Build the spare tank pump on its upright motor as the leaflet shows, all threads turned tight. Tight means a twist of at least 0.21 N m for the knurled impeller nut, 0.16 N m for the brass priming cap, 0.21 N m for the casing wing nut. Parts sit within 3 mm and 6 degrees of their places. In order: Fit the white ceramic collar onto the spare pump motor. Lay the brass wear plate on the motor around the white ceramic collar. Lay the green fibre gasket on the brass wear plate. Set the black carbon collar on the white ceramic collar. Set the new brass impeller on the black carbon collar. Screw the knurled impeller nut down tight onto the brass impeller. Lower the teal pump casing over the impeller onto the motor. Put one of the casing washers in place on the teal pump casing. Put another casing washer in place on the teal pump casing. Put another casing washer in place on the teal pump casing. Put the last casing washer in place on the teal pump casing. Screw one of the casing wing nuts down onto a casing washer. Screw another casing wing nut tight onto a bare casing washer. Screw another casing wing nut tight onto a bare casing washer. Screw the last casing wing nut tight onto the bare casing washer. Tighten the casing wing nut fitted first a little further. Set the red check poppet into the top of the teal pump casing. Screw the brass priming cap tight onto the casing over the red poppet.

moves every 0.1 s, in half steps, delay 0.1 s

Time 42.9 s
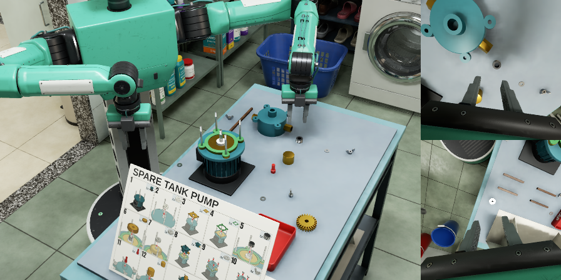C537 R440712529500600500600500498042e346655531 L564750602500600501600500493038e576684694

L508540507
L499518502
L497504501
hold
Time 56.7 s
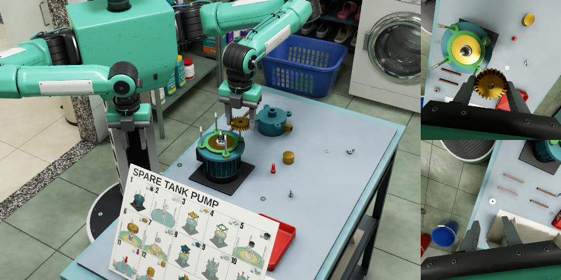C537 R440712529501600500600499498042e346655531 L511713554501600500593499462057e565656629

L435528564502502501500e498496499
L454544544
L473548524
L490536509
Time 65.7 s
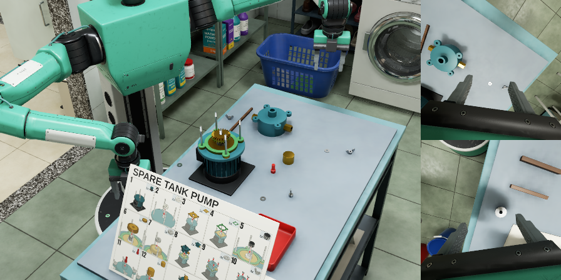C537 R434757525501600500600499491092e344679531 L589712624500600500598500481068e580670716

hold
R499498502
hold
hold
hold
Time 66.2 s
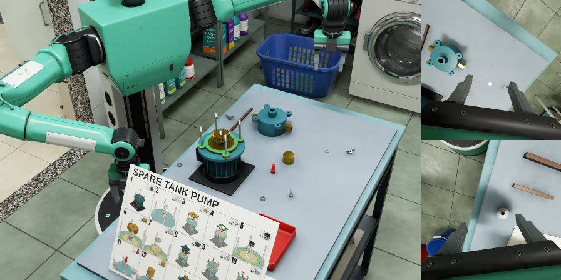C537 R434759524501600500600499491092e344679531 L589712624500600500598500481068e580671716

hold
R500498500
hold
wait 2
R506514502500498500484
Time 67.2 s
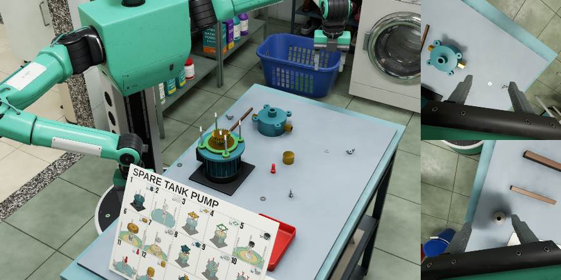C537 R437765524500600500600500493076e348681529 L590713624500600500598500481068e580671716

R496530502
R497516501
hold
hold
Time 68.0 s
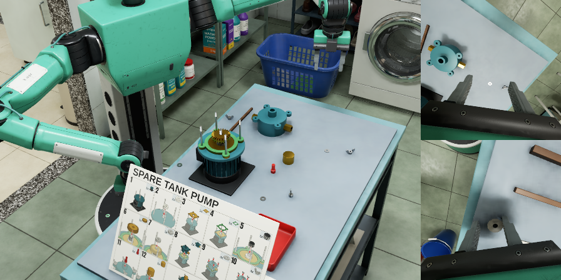C537 R436771524501600500600499493034e348684529 L589712624500600500598500481068e580671716

hold
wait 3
R500478500
R503450502500498500500
R512416508500490500500e499462502
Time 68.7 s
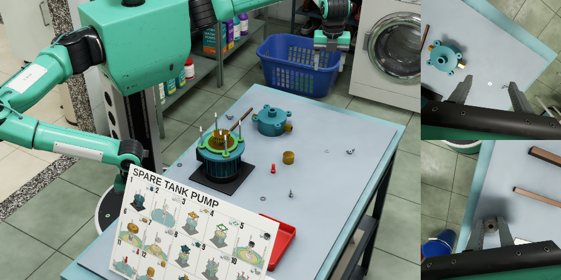C537 R437768524501600500600499493025e348684529 L589713624500600500598500481068e580671716

R520396516500480500500e507454500
R533390525500470500500e524452497
R545398533500462500500
R557404537500454500500
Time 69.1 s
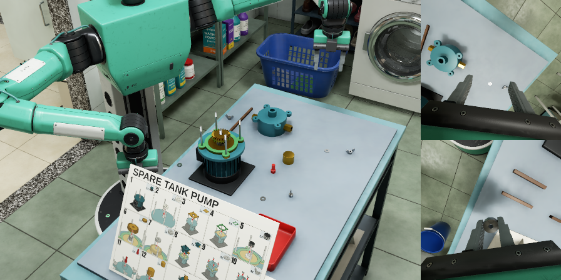C537 R442747528501600500599499510025e349675529 L589712624500600500598500481068e580670716

R564410541500446500500
R569418548500442500500
R574424551500438500500e582460493
R577432553502434501500e590462496
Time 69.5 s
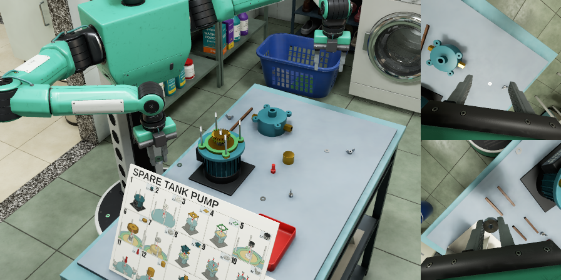C537 R456729537501600500588499548025e361667527 L589713624500600500598500481068e580670716

R581436556500432500500e590468499
R584444558501428498500e595476503
R586450559501426498500e604480508
R589462561501424498500e604488511
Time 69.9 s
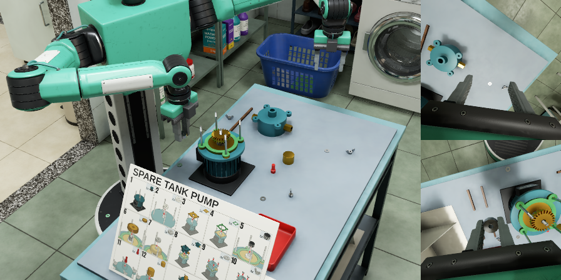C537 R474717548500600500553500585025e380660527 L590713624500600500598500481068e580670716

R589472561500424500500
R582490557500428500500
R574510551501436498500
R553532539501452498500
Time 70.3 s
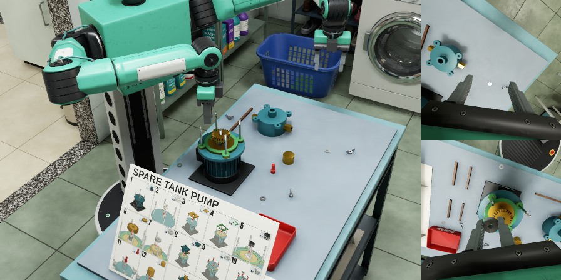C537 R492712561499600501502499600025e402658530 L590713624500600500598500481068e580670716

R533546525499468497500
R515546513499484497500e525522503
R504536505500494500500
R497518501
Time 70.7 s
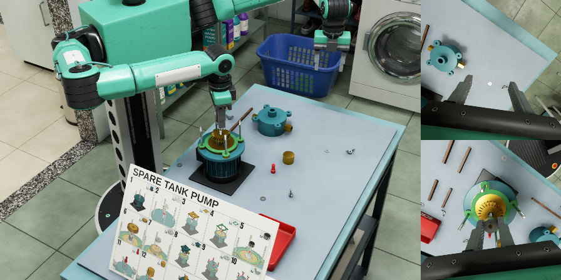C537 R500721566500600501482499598025e412663532 L589713624500600500598500481068e580670716

hold
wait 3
R496498499
R493498500
hold
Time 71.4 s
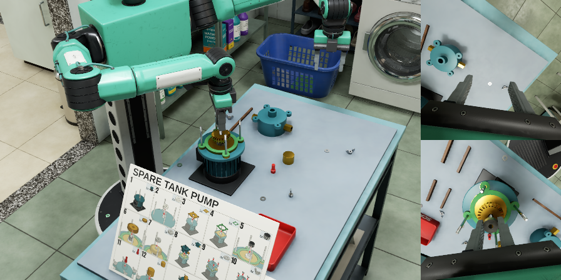C537 R499723565500600501482499598025e413664532 L590713624500600500598500481068e580670716

hold
hold
R500502500
R500508500
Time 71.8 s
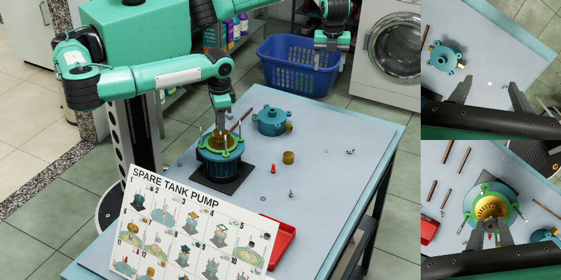C537 R499723565500600501482499598025e412664532 L590713624500600500598500481068e580670716

R499512502
R497514501
R497514501
R497512501
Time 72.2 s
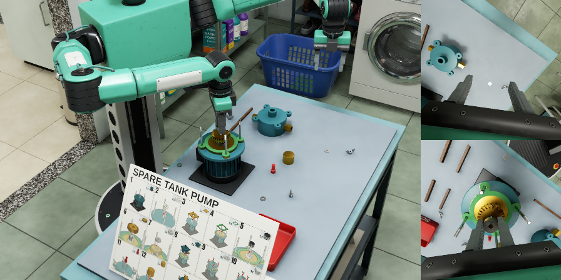C537 R499726565500600501482499598025e413666531 L590713624500600500598500481068e580670716

R496506502
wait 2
R497498501
R497500501
R497506501
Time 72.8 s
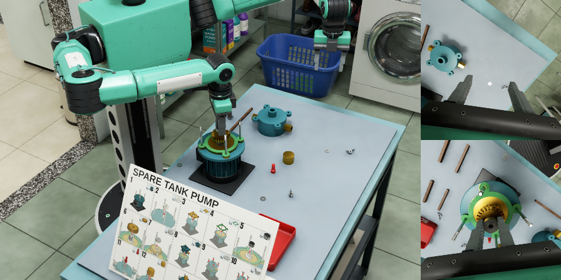C537 R499727566500600501482499598025e413667531 L590713624500600500598500481068e580670716

R497510501501508498500
R497506501501544498500
R497500501498584499500
R497500501500606500500e504484505
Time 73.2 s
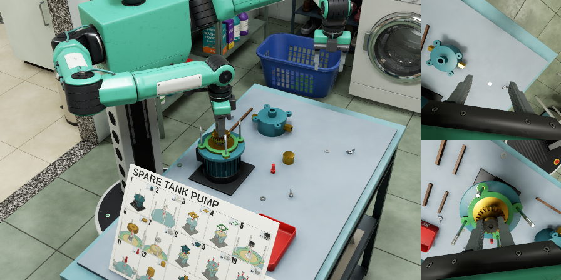C537 R499729565500600501494499600026e413667531 L589713624500600500598500481068e580670716

R497500501500610500500
R497500501500612500500
R497500501500612500500e503478507
R497500501499610502500
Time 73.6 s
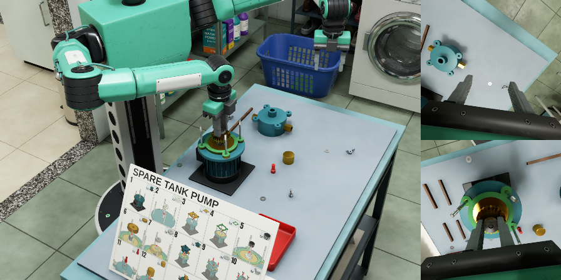C537 R499729565501600501566499575025e413664532 L589713624500600500598500481068e580670716

R497500501499610502500
R497500501497610501500
R497500501498612499500e506478509
R497500501500612500500
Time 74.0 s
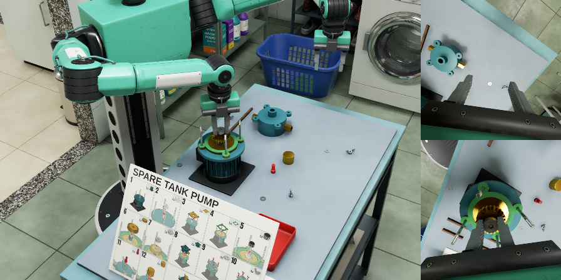C537 R499729565501600500600499505025e413659533 L589713624500600500598500481068e580670716

R497500501500610500500
R497500501498610499500e506474512
R497500501499610502500
R497500501499612502500
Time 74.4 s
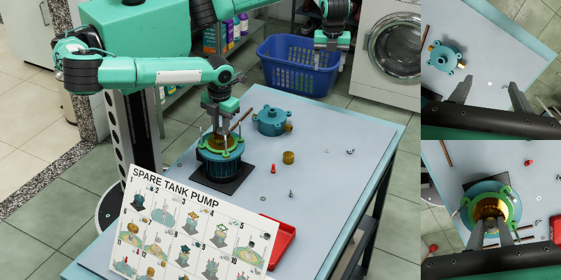C537 R499729565500600500573499431025e414654535 L589713624500600500598500481068e580670716

R497500501497610501500e509474516
R497500501498610499500
R497500501498610499500e509470518
R497500501497612501500
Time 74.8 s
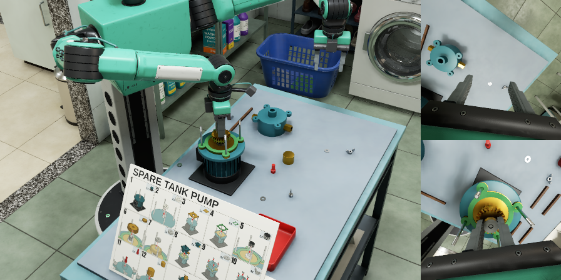C537 R499729565500600500501500400025e414648538 L589713624500600500598500481068e580670716

R497500501499612502500
R496500499499610502500
R496500499497610501500e513466523
R496500499497610501500
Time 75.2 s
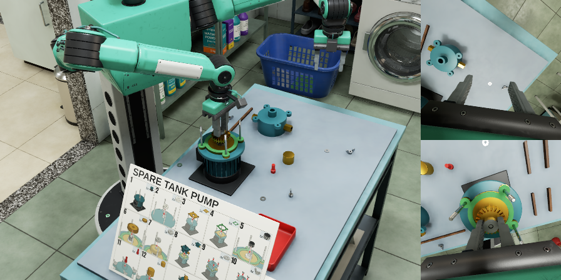C537 R499729565499600500429500430025e416641542 L589713624500600500598500481068e580670716

R497500501499610502500
R497500501499610502500e516464533
R496500499499612502500
R496500499499612502500
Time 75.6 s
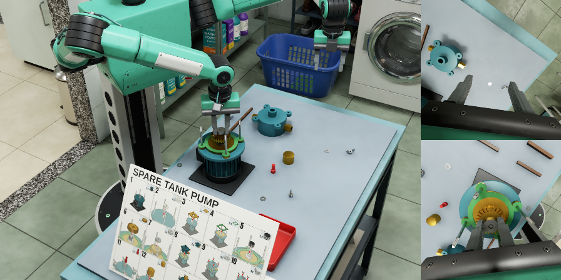C537 R499729565500600501400500502025e418634548 L589713624500600500598500481068e580670716

R496500499499610502500
R496500499499610502500
R496500499499604502512
R496500499499566502500
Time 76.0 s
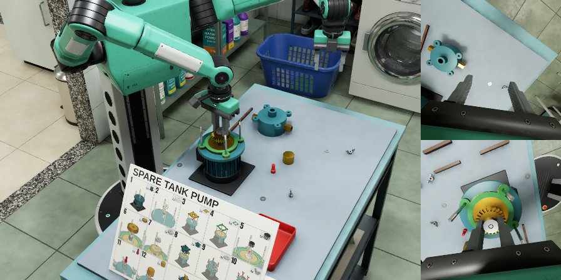C537 R500729565501600501433500574025e420626555 L590713624500600500598500481068e580670716

hold
R497498501499504502500
R496498502500492500500
R496498502500454500500
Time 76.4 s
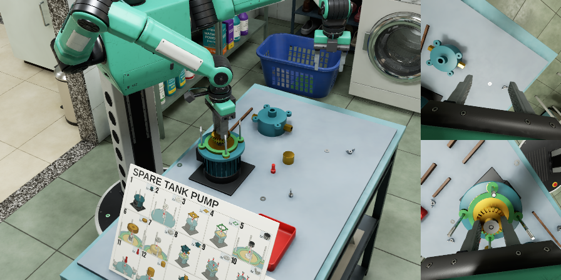C537 R499729565500600501457499590037e422623559 L590713624500600500598500481068e580670716

R497498501500412500500
R498498499501392498500
R497498501501388498500
R496498502500386500500
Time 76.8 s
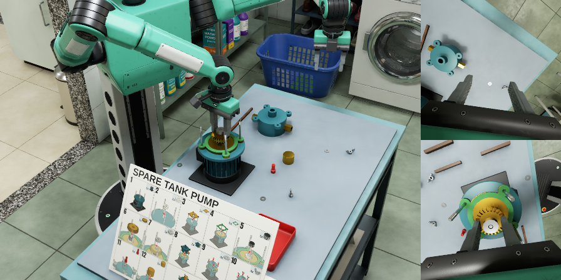C537 R499729565500600501418499557037e419628553 L590713624500600500598500481068e580670716

R496498502500386500500
R497498501500386500500e494540469
R498498499500386500500
R497498501500386500500
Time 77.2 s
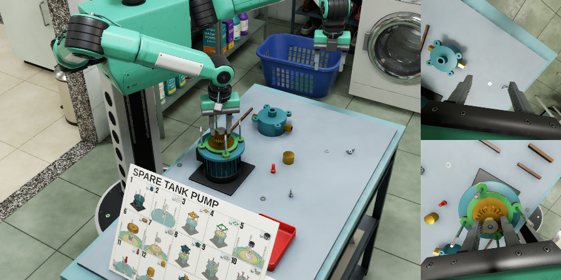C537 R499729565499600500402499478037e417636546 L590713624500600500598500481068e580670716

R497498501503388499500
R497498501503388499500e496534481
R497498501501388498500
R498498503500386500500
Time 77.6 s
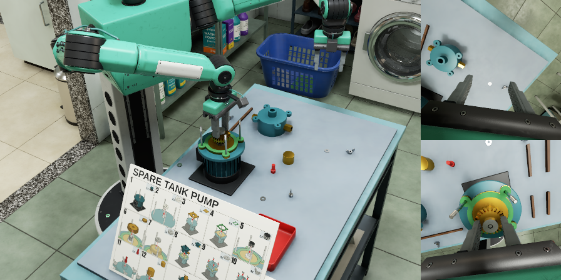C537 R499729565499600500449500414037e415644540 L589713624500600500598500481068e580670716

R499498502500386500500
R498498499500386500500
R497498501501388498500e497530486
R496498502501386498500
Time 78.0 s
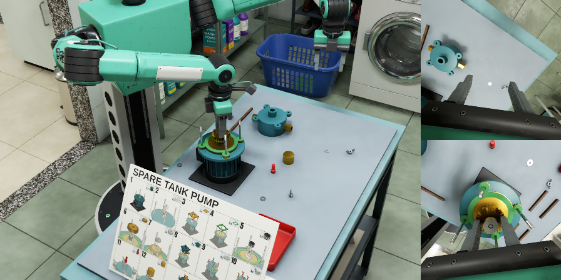C537 R499729565499600499529499404037e414650537 L590713624500600500598500481068e580670716

R497498501500386500500
R497498501500386500500
R497498501502388501500e500522493
R497498501502388501500
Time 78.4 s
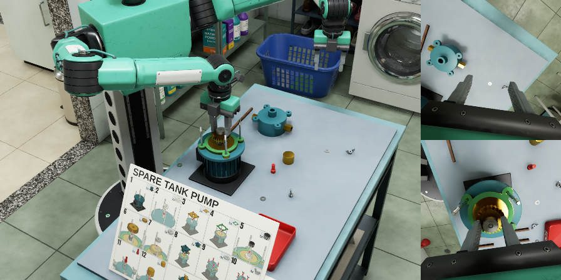C537 R499729565500600499590499456037e413656534 L589713624500600500598500481068e580670716

R499498502500386500500
R497498501501386498500
R497498501501386498500
R497498501500388500500e503522495
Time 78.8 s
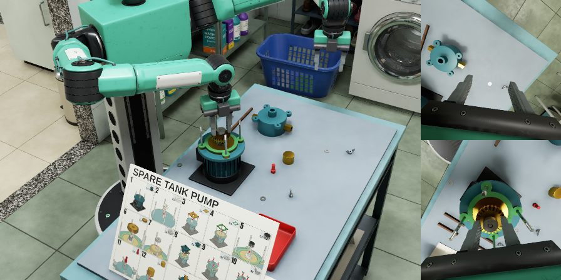C537 R500729565501600500593499536037e413661533 L590713624500600500598500481068e580670716

R496498502500388500500
R496498502500386500500
R497498501500394500500e504516498
R497498501500432500500
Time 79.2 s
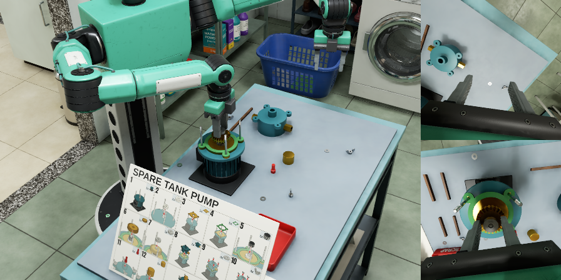C537 R499729566501600501537499593037e413666531 L590713624500600500598500481068e580670716

hold
R497498501500496500500
R497498501500500500480
hold
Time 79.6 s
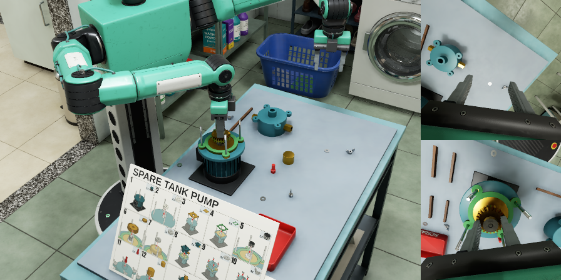C537 R499729565500600501508499600037e413667531 L590713624500600500598500481068e580670716

hold
hold
hold
hold
R497498501500544500500
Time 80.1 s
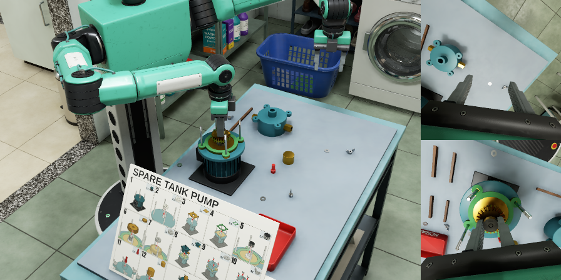C537 R499729565500600501508499600026e413667531 L590713624500600500598500481068e580670716

R497498501500588500500
R497498501498606499500e499480504
R497498501498606499500
R497498501500608500500
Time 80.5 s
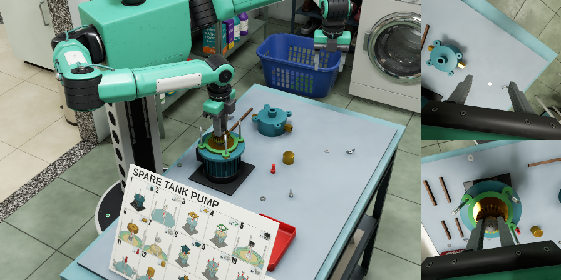C537 R499729565501600500562499579026e413664532 L589713624500600500598500481068e580670716

R497498501500608500500e504478508
R497498501499608502500
R497498501499608502500
R497498501500608500500
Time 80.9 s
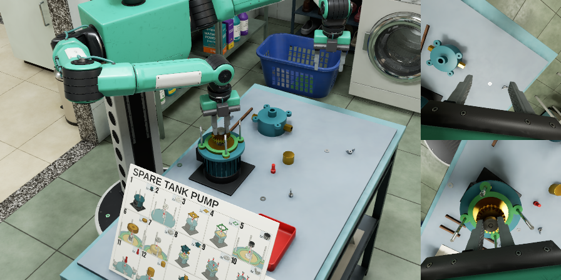C537 R499729565500600500599500512026e413660533 L589713624500600500598500481068e580670716

R497498501498608499500
R497498501497608501500e506474512
R497498501500608500500
R497498501500608500500
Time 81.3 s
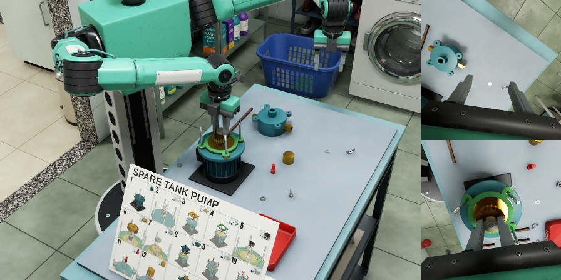C537 R499729565500600500579500439026e413655535 L589713624500600500598500481068e580670716

R497498501498608499500e508472513
R497498501497608501500
R497498501499608502500
R497498501500608500500e508472517
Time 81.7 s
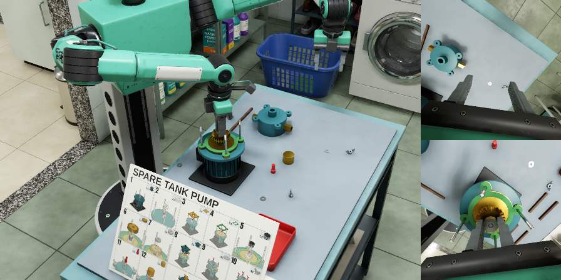C537 R499729565500600500522500402026e414650537 L589712624500600500598500481068e580670716

R497498501498608499500
R497498501497608501500
R497498501497608501500
R497498501497608501500
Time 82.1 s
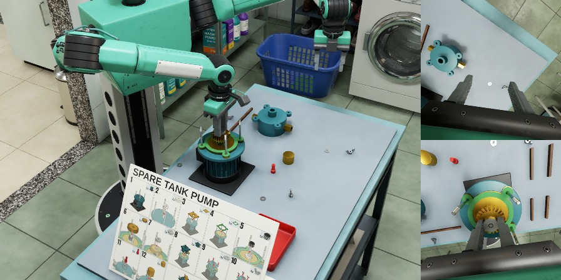C537 R499729565500600500447500415026e415643541 L590713624500600500598500481068e580670716

R497498501499608502500e512466525
R497498501499608502500
R496498499497608501500
R496498499497608501500
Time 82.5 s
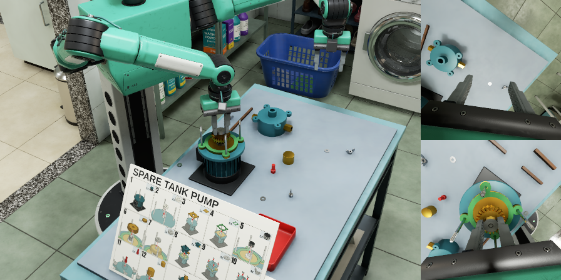C537 R499729566500600501401500487026e417636545 L589713624500600500598500481068e580670716

R496498499499608502500
R496498499499606502500
R496498499499608502500e522462542
R496498499499608502500
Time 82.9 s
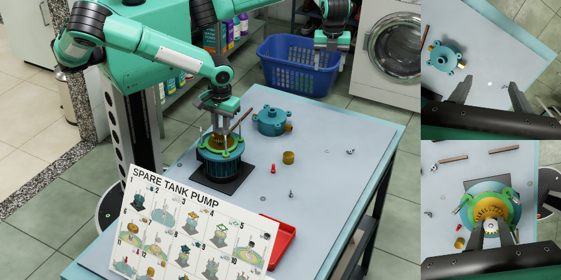C537 R500729566500600501420500560026e419629552 L590713624500600500598500481068e580670716

R496498499499600502512
R496498499499564502500
hold
R497498501500504500500
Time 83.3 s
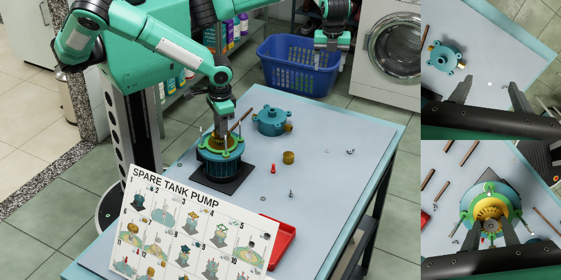C537 R499729565500600501467499594038e422622560 L590713624500600500598500481068e580670716

R497498501500492500500
R496498502500454500500
R496498502500412500500
R497500501501390498500
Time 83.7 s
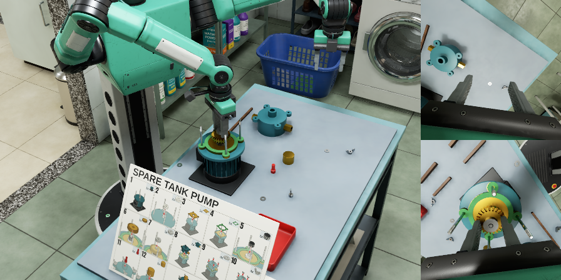C537 R499729565500600501447499585038e421623559 L590713624500600500598500481068e580670716

R498500499501388498500
R497500501500388500500
R497498501500386500500
R496498502500386500500
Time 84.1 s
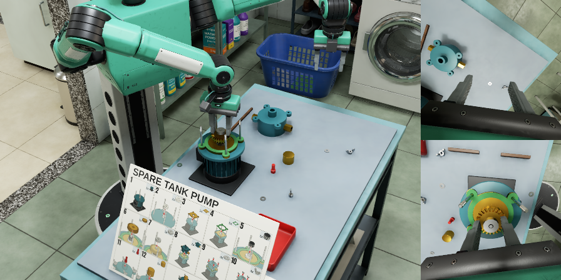C537 R499729565499600500402499520038e418631550 L589713624500600500598500481068e580670716

R497498501500388500500
R497498501500388500500
R497498501501386498500e496536478
R497500501503386499500
